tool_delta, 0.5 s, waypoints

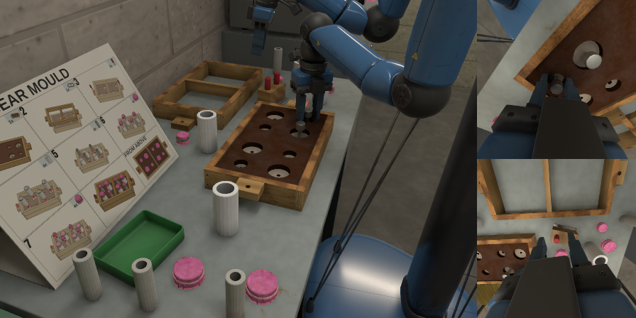R 58 380 1160, -15 99 4, 24 0 97, 44. L 185 490 950, 0 100 0, -97 0 -25, 35. Base. Camera 555, 0 55 83, 100 0 0

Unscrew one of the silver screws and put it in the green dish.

R500500500 L500500499499500565500 B500500500
